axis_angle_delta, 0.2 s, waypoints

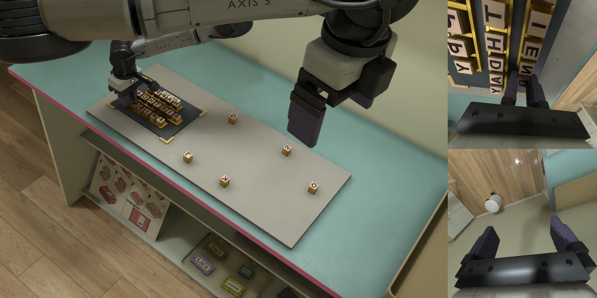R 607 7 688, 0 0 -100, 0 100 0, 94. L -183 196 46, 0 0 -100, 18 -98 0, 19. Base. Camera 825 -394 1082, -47 48 -74, 67 74 6

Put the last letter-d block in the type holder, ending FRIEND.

right position: 0.0 0.0 0.0
left position: 0.0 0.0 -0.1; gripper: 3.0
